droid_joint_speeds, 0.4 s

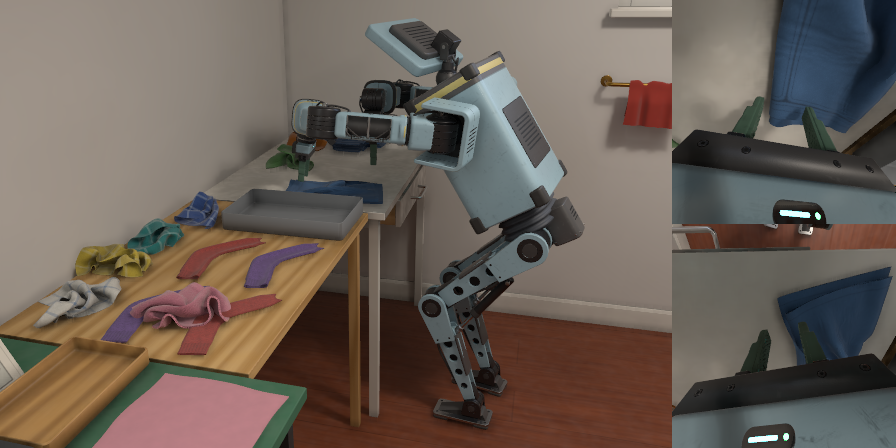R joints 123 10 -82 111 92 -98 78, 386 23 877, 0 0 -100, -38 93 0, 40. L joints 130 24 -102 84 89 -80 77, 604 130 825, 12 5 -99, -30 96 1, 54. Torso joints 311. Base. Camera -512 2043 1489, 43 -83 -36, -89 -45 -2

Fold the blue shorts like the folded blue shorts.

[-0.03, -0.06, -0.04, -0.05, -0.06, 0.03, -0.01, 0.64, -0.03, -0.01, -0.06, -0.01, -0.02, 0.07, 0.01, 0.50, -0.001, 0.000, 0.000, 0.000]
